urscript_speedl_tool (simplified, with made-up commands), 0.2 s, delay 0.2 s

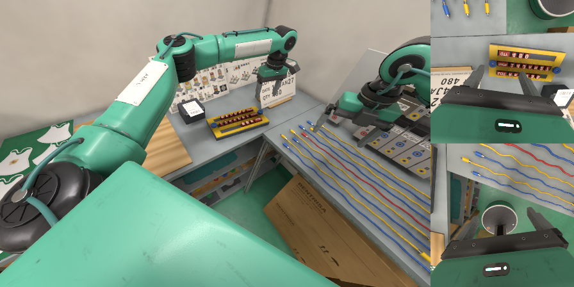R 372 323 292, 0 100 0, 87 0 -49, 110. L 232 371 591, 0 100 -1, -95 -1 -32, 80. Base. Head 29 51. Camera 555, 0 78 63, 100 0 0

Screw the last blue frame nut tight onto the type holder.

halt
